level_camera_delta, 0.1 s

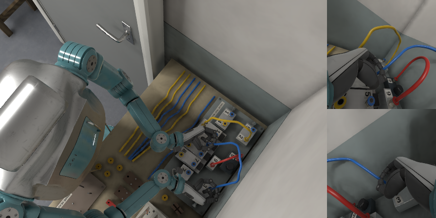R 189 1299 42, 88 29 37, 38 0 -92, 0, tips 17 39 107, 19 55 110, 7 45 63. L 187 1299 200, 82 30 -49, -51 0 -86, 0, tips 18 -40 107, 19 -56 108, 6 -45 63. Base. Camera 1406, -1 97 26, 100 1 0

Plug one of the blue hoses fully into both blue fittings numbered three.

R500505500t505528476i507472474m500500500 L500505498t506472476i507527477m500500500 B500500500
